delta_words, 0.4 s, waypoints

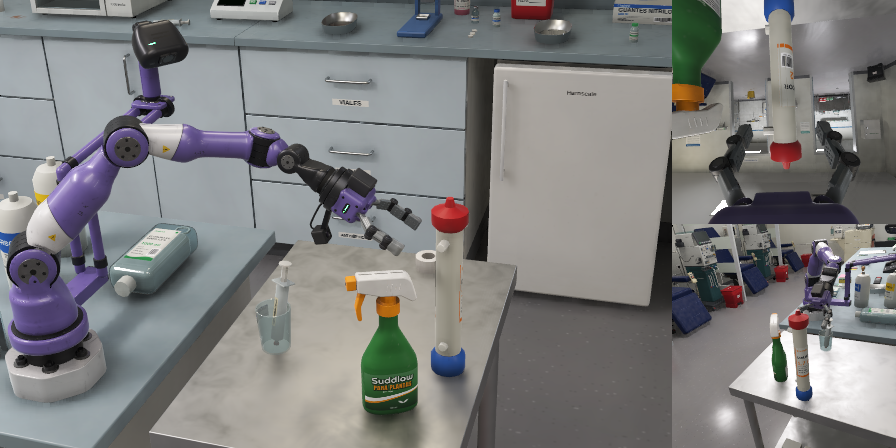R 81 625 1209, 80 50 -32, 37 0 93, 74. Camera 846, -2 44 90, 100 4 0

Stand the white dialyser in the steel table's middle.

R right 62 down 37 near 25 tipright 1
